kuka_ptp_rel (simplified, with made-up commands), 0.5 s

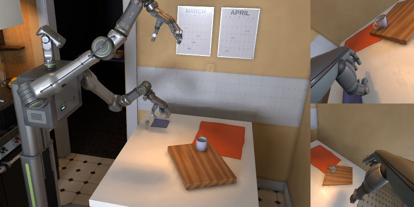R joints 123 6 32 13 -113 27, 708 57 1666, 0 0 -100, 100 0 0, 114, tips 18 -13 147, 25 124 148, 5 125 149, -15 125 145, -33 123 122. L joints 18 37 118 27 -96 27, 607 414 1040, 0 0 -100, -99 -14 0, 33, tips 18 -20 133, 18 -91 134, 7 -52 89, -12 -47 78, -25 -47 70. Torso joints 869. Camera 1033 -1508 1992, -22 89 -39, 97 24 1

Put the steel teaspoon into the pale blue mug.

R: PTP_REL {A1 -0.03, A2 0.03, A3 -0.08, A4 0.01, A5 0.08, A6 -0.04}
L: PTP_REL {A1 -13.41, A2 9.92, A3 4.76, A4 4.71, A5 11.08, A6 6.82}
L: GRIP(30.3)
L: SET_thumb({thumb_x 0.1, thumb_y 0.3, thumb_z -2.7})
L: SET_index({index_x 0.2, index_y 2.9, index_z -6.8})
L: SET_middle({middle_x 0.0, middle_y -0.7, middle_z 0.1})
L: SET_ring({ring_x -0.9, ring_y -0.7, ring_z -0.5})
L: SET_little({little_x 1.3, little_y -0.1, little_z 0.0})
